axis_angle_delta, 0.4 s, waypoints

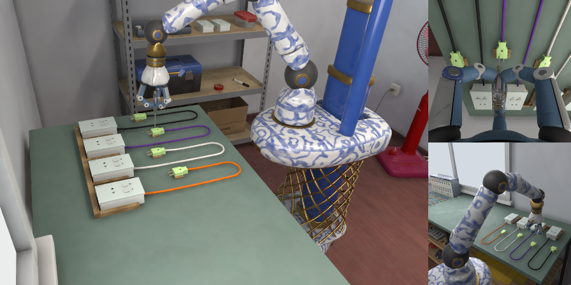R 541 -126 102, 5 1 -100, 47 88 3, 7, tips 0 -13 131, 9 6 130, -9 5 130. Base. Camera 831 964 686, -36 -76 -54, -92 40 5

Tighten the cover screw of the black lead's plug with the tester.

position: 0.1 -0.3 0.2; rotation: -0.04 0.05 1.00 7.7; gripper: 0.0; thumb: 0.0 1.7 -1.3; index: -1.6 -1.4 -1.6; middle: 1.7 -1.2 -1.6
base: 0.0 0.0 0.0
